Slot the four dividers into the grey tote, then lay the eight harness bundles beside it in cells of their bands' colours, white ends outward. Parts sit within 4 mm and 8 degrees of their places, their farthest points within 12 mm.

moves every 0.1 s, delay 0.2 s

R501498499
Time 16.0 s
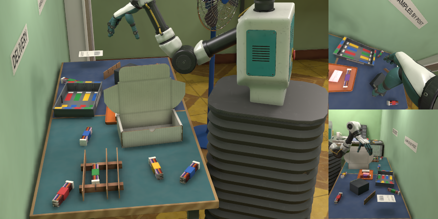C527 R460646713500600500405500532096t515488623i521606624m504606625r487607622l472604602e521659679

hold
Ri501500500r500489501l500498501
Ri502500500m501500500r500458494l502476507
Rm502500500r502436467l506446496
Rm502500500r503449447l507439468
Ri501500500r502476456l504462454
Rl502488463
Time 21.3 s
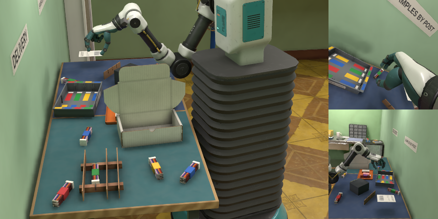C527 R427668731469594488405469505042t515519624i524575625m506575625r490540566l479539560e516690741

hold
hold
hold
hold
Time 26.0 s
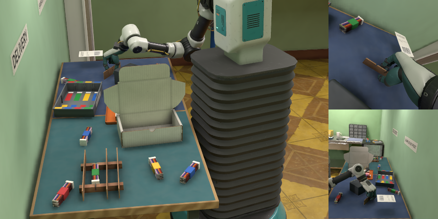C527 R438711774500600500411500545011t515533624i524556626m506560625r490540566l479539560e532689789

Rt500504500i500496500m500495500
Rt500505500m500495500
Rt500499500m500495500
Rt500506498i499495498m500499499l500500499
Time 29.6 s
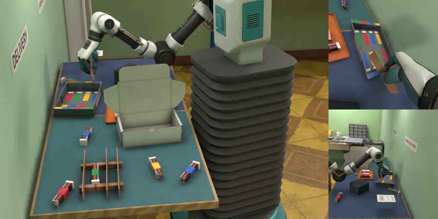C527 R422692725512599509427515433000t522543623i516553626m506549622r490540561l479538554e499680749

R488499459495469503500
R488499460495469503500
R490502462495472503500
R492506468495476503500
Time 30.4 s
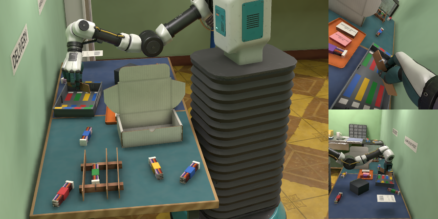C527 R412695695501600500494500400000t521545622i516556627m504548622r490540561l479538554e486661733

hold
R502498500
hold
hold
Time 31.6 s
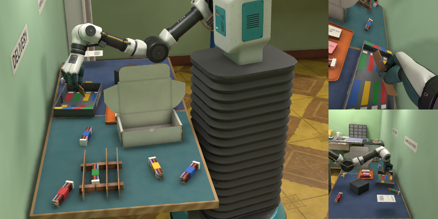C527 R412696694502600504459504409000t521545622i516556627m504548622r490540561l479538554e491668731

R501496500504530499500
R501496500503530499500
R501496499503530500500
R501495500504530500500
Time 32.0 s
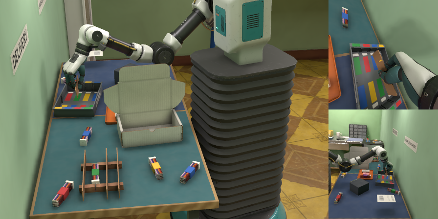C527 R412695695505600507426509433000t521545622i516556627m504548622r490540561l479538554e497672725

R502497500504530500500
R501497500503530500500
R501498499503530501500
R501498500503530502500
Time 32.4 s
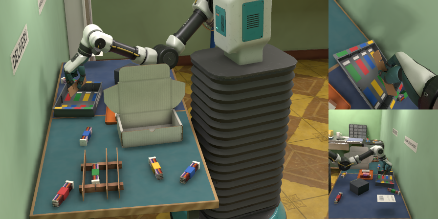C527 R412694695509599508405511470000t521545622i516556627m504548622r490540561l479538554e501672718

R501500499503530503500
R501501500503530503500
R501501499503529503500
R501502499503530504500
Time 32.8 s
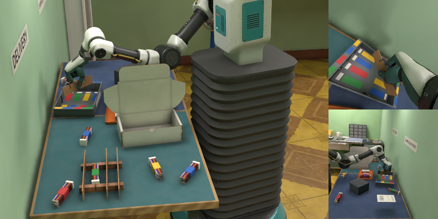C527 R412694695510599507401509511000t521545622i516556627m504548622r490540561l479538554e503670713

R501501499503530504500
R501502500503530504500
R501501500502529504500
R502501500502528504500
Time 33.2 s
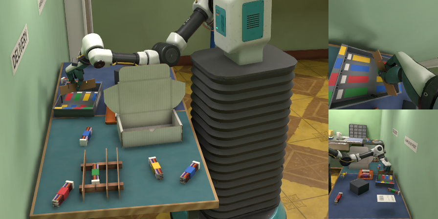C527 R411696695508599508414503550000t521545622i516556627m504548622r490540561l479538554e502665709

R502500500502523503500
R501499500502516502500
R501499500501508501500
hold
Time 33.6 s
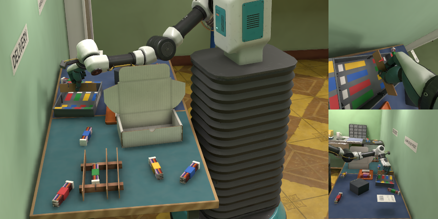C527 R411697695506599508436498577000t521545622i516556627m504548622r490540561l479538554e498657706

hold
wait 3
R502498500
hold
hold
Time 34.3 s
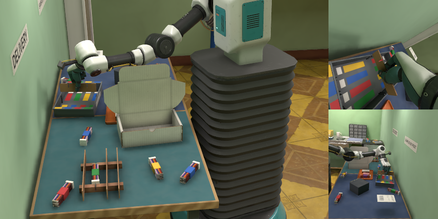C527 R411697695506599509440497580000t521545622i516556627m504548622r490540561l479538554e496655706

hold
R502501500500501498500
R502504500499501496500
R502504501
R502503500
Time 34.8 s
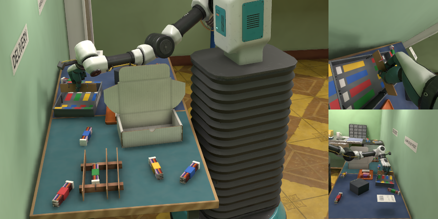C527 R412697695508599508440498580000t521545622i516556627m504548622r490540561l479538554e496655706

R502501500
R501500500
hold
R501499499
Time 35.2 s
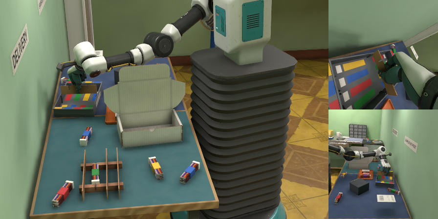C527 R412699695510599508440500580000t521545622i516556627m504548622r490540561l479538554e495654706

R501499499
R500500500
hold
R499499500
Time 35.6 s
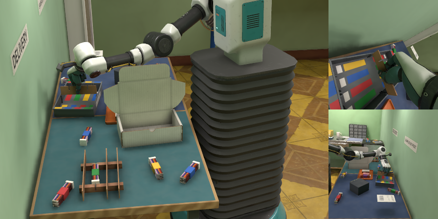C527 R412700695510599508440500580000t521545622i516556627m504548622r490540561l479538554e495653706

R500499500
R501499500
R502500500500499501500
R502500500
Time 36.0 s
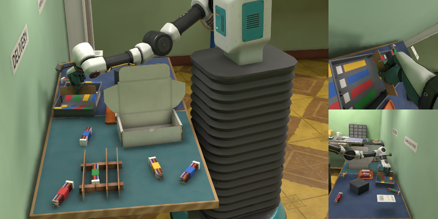C527 R411700695510599508440500580000t521545622i516556627m504548622r490540561l479538554e494652706

R502500499500500501500
R502499499500502501500
R502499499500501501500
R502500501501499501500
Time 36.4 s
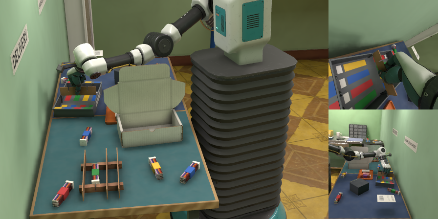C527 R411701695509599508440499580000t521545622i516556627m504548622r490540561l479538554e495654706

R503501500501499502500
R503502500500500502500
R502501499
hold
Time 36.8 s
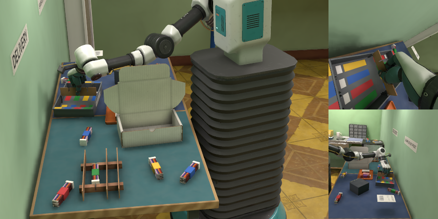C527 R411702695507599508440497580000t521545622i516556627m504548622r490540561l479538554e496655706

hold
hold
R502502500
R502506500
R502510500
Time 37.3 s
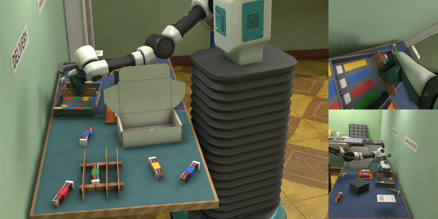C527 R411702695506599508440497580000t521545622i516556627m504548622r490540561l479538554e496656706

R501510499
R501509500
R501507500
R501505500
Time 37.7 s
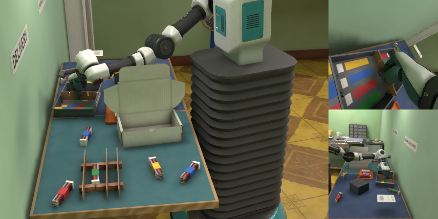C527 R411707695506599508440497580000t521545622i516556627m504548622r490540561l479538554e496656707

R502502499
R502500500
hold
hold
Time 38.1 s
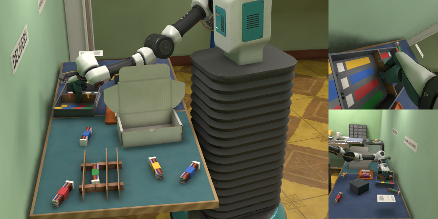C527 R411709695506599508440497580000t521545622i516556627m504548622r490540561l479538554e496655707

hold
R506497500
R510497501
R510498500
R506498500
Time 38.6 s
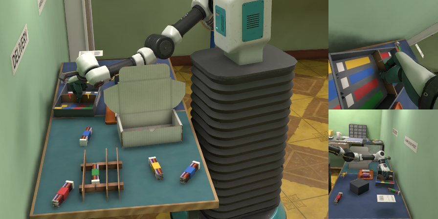C527 R412709696506600508440497580000t521545622i516556627m504548622r490540561l479538554e497656707

hold
hold
hold
Rt497508496i501493498m500497498
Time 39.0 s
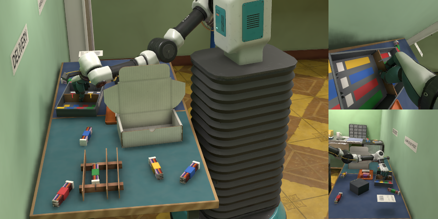C527 R414709696506599508440497580000t521545622i516556627m504548622r490540561l479538554e499660707

R501499499t501500500i500499500m500499500
Rt500498500i499502500m500502500
R501497500t499496500i498505500m500504500
R501492500t497491501i500505498m500509501r500500501l500500501
R501485500t494487502i504509499m501511502r500500502l500500503
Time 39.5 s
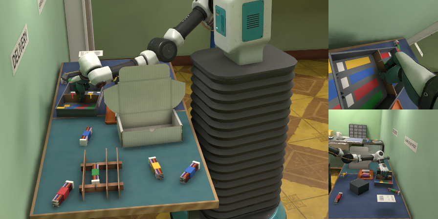C527 R414709696506599508440497580000t522543622i516557627m504549622r490540561l479538554e499660707

R501475499t495491502i505506499m501508502
R501466499t496496501i506502500r500500502l500500503
R500457498500498500500i503498500m501502501r500500502l500501503
R498452497500496500500i503498500r500500502l500500501
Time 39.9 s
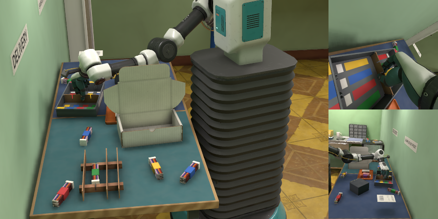C527 R414704696506599508440498580015t517532624i519565625m505560624r490540563l479538557e499659707

R497448495500495500500m501501501r500500502l500501501
R496444494500494501500
R496441494500493501500
R497442495500493500500
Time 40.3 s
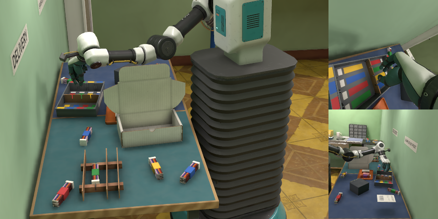C527 R413687695506600508437498578016t515532624i523563625m506562625r490540565l479538559e497655705

R497441494500493500500
R497442494499493500500t500499501
R497443494499493500500
R497446495500494500500
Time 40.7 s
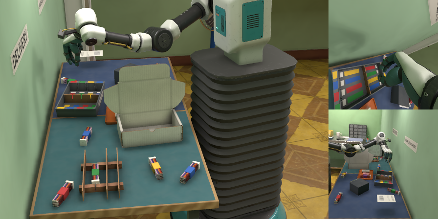C527 R411664692505600508430497571016t515532624i523563625m506562626r490540566l479539559e494645702

R498457496500495501500
R499469497500497501500
R500484498
hold
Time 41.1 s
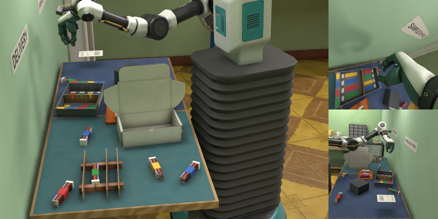C527 R409643690504600508424498565017t515531625i523563625m506562626r490540566l479539559e490632701

hold
hold
hold
B500502501
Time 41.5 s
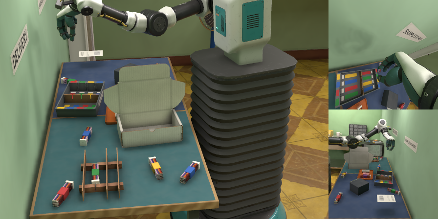C527 R409639690503600508423498564017t515531625i523563625m506562626r490540566l479539559e490629701

B499508504
R502498498500499500500 B497517508
B495527513
B494536517
B492543520
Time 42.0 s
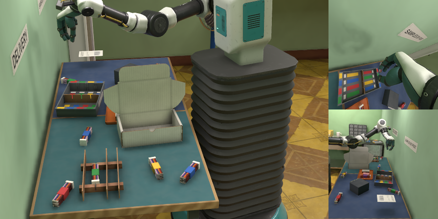C527 R410640686504600507422498563017t515531625i523563625m506562626r490540566l479539559e492629697

B491550524
B490555527
B489558528
B489560529
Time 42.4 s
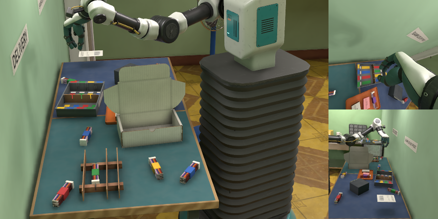C527 R420639664503600508419498559017t515531625i523563625m506562626r490540566l479539559e502629677

B489562530
R502498501 B489561529
B488559528
B489555527
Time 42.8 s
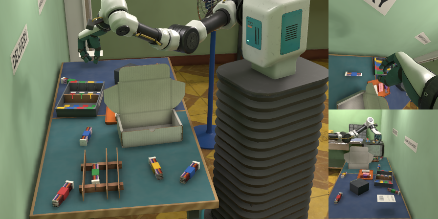C527 R441639625502600508414498551017t515531625i523563625m506562626r490540566l479539559e519630649

B490551525
B492545522
B494538518
B495529514
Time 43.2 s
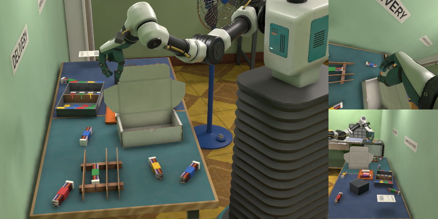C527 R462639594501600508410497543017t515531625i523563625m506562626r490540566l479539559e538630624

B496521510
B498512506
hold
hold
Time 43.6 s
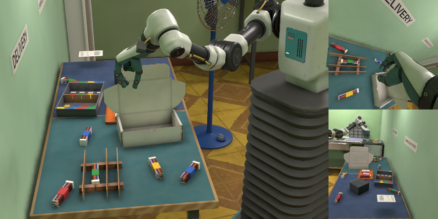C527 R475639577501600509408497539017t515531625i523563625m506562626r490540566l479539559e549630611

hold
hold
hold
hold
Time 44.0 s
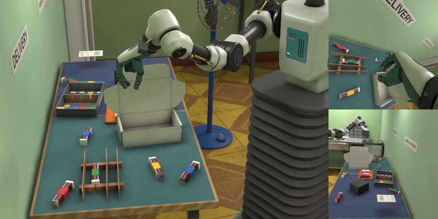C527 R475640576501600508408498539017t515531625i523563625m506562626r490540566l479539559e550630610

hold
hold
hold
R500508497500498501500
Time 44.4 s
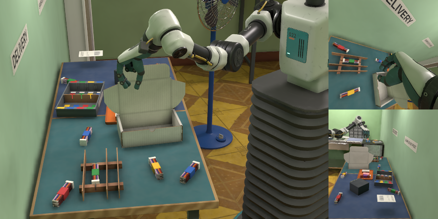C527 R475639576501600508408498539017t515531625i523563625m506562626r490540566l479539559e550630610

R497520494499494501500
R494537489499490502500
R491548487498487503500
R489557485498486503500
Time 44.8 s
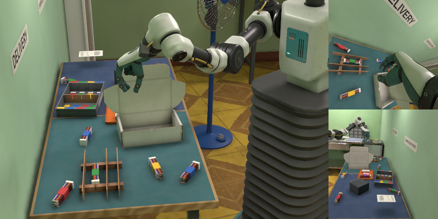C527 R474643575500600508407497536017t515531625i523563625m506562626r490540566l479539559e550633610

R488558484498485503500
R489558484498485503500
R490559484498484503500
R490558485498485504500
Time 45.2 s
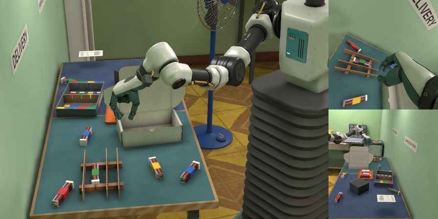C527 R469665569496600505402495518017t515531625i523563625m506562626r490540566l479539559e552645612

R490555486497486504500
R493545488497488503500
R495531492498491502500
R498514496
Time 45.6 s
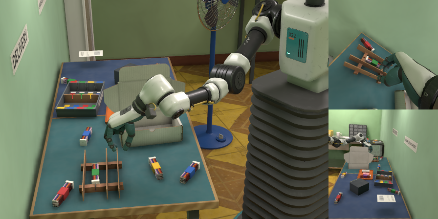C527 R465689563491600501400491497017t515531625i523563625m506562626r490540566l479539559e553653616

hold
hold
hold
hold
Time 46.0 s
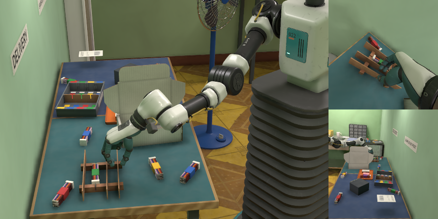C527 R463698560489599499401489490017t515531625i523563625m506562626r490540566l479539559e553654617

R501501502
R501505504
R501511505500500499500
R501514503
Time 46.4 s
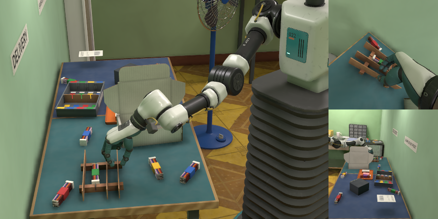C527 R463698561489599499401489490017t515531625i523563625m506562626r490540566l479539559e553655617

R502515502
R502514501
R502511501
R501507500
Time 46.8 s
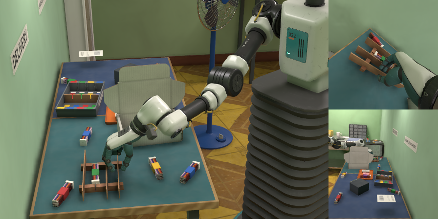C527 R463704562490600499401490490017t515531625i523563625m506562626r490540566l479539559e552656618

R501504500
Rm501503500
hold
Rm501505501
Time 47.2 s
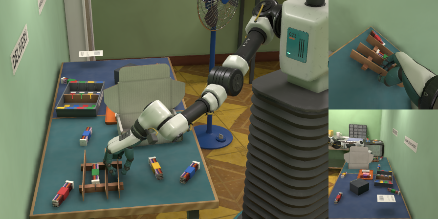C527 R463707562490599499401490490016t515531625i523563625m506560625r490540566l479539559e552656618

hold
Rt500507500i500495500m500499502
Rm500498502
Rt500507500i500495500m500497501
Rt500506500i500494500m500495500
Rt500506500i500495500m500495500
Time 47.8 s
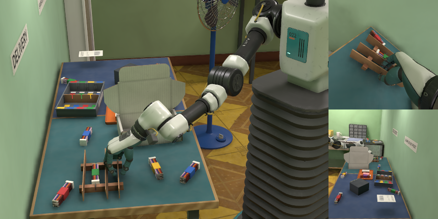C527 R463708562490599499401490490011t515534625i524561626m506559625r490540566l479539559e552656618

Ri500494500m500495500
Rt500509497i499497499m500497498
Rt502523490i498491496m499491494r500501498l500500498
Rt504535481i496485492m498485490r500500497l501500497
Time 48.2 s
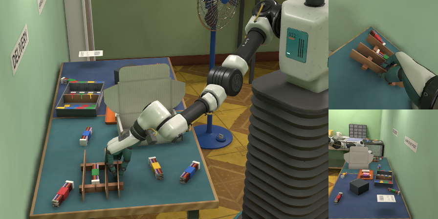C527 R463708562490600499401490490000t515539626i524554626m507554626r490540566l479539559e552656618

Rt505536479i496483491m498483489
Rt505536481m498483490r500500497l501501497
Rt505535481i498483492r500500497
Rl500500498
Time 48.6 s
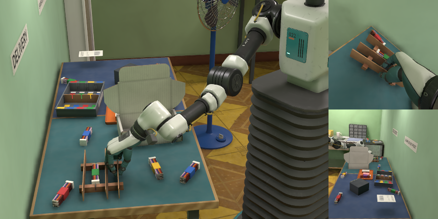C527 R463708562490600499401490490000t515542624i522554625m508554625r490540563l479539557e552656618

Rt507535481r500500497l500500498
hold
R501498501i500482492r500501497l500501498
hold
hold
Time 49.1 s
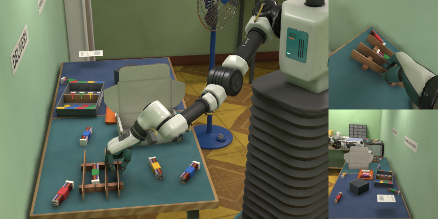C527 R463708562490600499401490489000t513542624i520554625m505554625r490540559l479540553e552656618

R501498502i498483492m500483490r499501499l500501499
hold
R501498501
Rt504536480i493486493r500501499
hold
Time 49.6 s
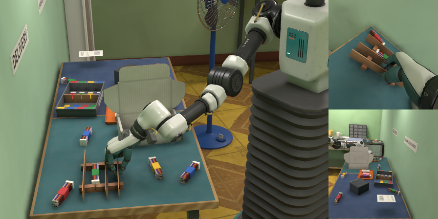C527 R463708562490600499401490490000t516541625i527552625m506553625r490541557l478541552e552656619

Rr500501499l502497502
hold
hold
Rl501499502
hold
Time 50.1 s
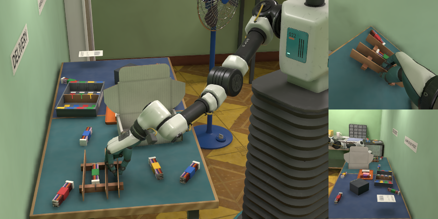C527 R463708562490600499401490490000t515542624i524553625m507553625r490542556l479539553e552656619

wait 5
R501491500
R500484501
R497472505
R493464512501500500500
R488459523502500499500
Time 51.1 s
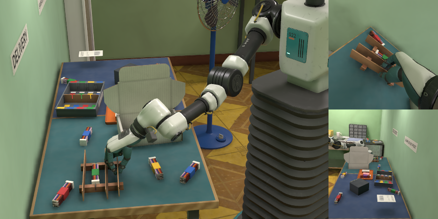C527 R463706562491600499401490490000t515542624i524553625m507553625r490543556l480538554e552656619

R483459532502499498500
R479459538502499498500
R476459540503499498500
R476458540503499498500
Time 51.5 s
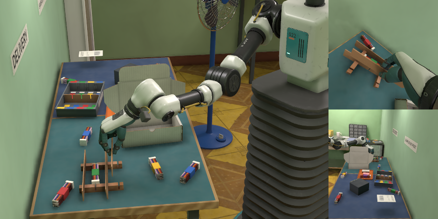C527 R458691570492600500401492489000t515542624i524554625m507553625r490543556l480538554e549657621

R476458540503498498500
R476459541503498497500
R477460542503498497500
R478461543503497497500
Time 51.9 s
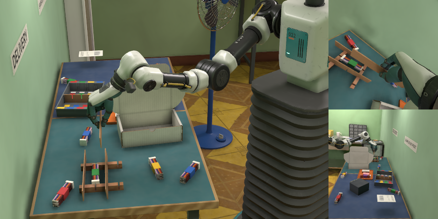C527 R447675587494600504401495487000t515542624i524554625m507553625r490543556l480538554e540652627

R478461545502497497500
R479464546501496497500
R480467548501496497500
R480472552500495497500
